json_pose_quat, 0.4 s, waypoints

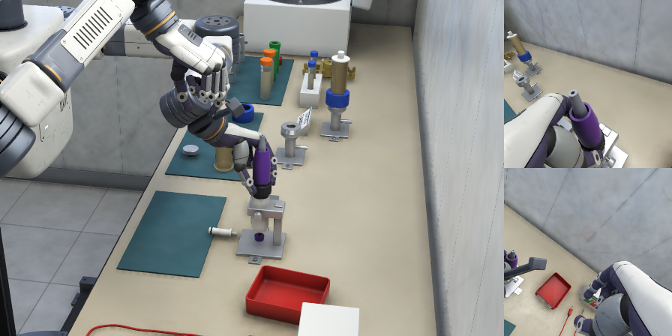R 471 -223 375, 0 0 -100, 100 0 0, 15, tips 15 26 124, 15 68 125, 6 44 74, -10 40 66, -22 39 59. L 548 -44 141, 35 -22 -91, -53 -85 0, 31, tips 15 -23 124, 23 -69 125, 6 -69 125, -10 -43 56, -22 -42 51. Camera 713 -1379 897, -12 87 -47, 99 15 2
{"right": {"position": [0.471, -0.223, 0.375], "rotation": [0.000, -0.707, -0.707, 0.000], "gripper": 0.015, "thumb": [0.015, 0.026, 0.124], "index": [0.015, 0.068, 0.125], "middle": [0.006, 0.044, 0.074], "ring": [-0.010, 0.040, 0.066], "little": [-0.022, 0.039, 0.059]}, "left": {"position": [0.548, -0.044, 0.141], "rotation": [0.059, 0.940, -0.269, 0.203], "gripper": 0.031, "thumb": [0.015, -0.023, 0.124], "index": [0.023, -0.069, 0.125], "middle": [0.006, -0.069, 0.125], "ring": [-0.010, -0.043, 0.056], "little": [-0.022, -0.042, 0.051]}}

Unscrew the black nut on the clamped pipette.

{"right": {"ring": [-0.010, 0.040, 0.067], "little": [-0.021, 0.039, 0.059]}, "left": {"position": [0.548, -0.045, 0.141], "rotation": [0.073, 0.917, -0.339, 0.195], "gripper": 0.038, "thumb": [0.016, -0.018, 0.124], "index": [0.023, -0.074, 0.125], "middle": [0.006, -0.073, 0.125]}}
